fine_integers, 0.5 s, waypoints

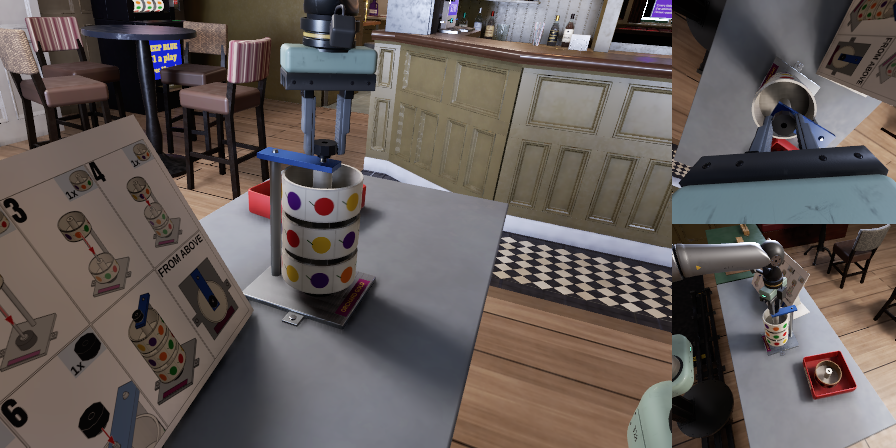R 589 -36 232, 0 1 -100, 79 61 1, 31. Camera 350 503 410, 33 -83 -45, -92 -40 5
58942,-3623,23186,-13869,-28159,-109,3056

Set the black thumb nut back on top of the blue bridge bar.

59001,-3645,22732,-23907,-20355,-95,121
